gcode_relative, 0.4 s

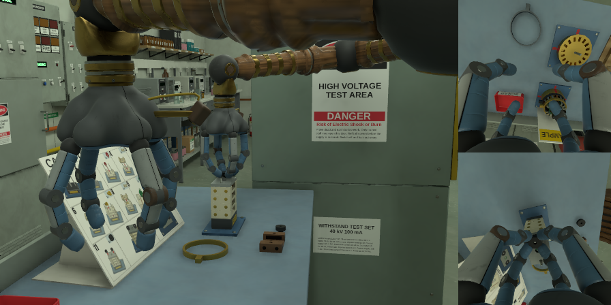R 731 -179 994, 0 0 -100, -72 69 0, 22, tips 0 -21 177, 21 -2 178, 1 21 178, -20 0 178. L 539 541 1079, 0 0 -100, -93 37 0, 99, tips 0 59 179, 60 0 179, 0 -59 179, -59 0 179. Camera 154 1022 1274, 42 -89 -17, -91 -42 -2

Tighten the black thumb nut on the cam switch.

T1 G91 G1 X0.0 Y-0.5 Z0.1 A0.2 B-0.2 C-40.2 S7.3
T2 G91 G1 X0.0 Y0.0 Z0.0 A0.0 B0.0 C0.0 S99.5
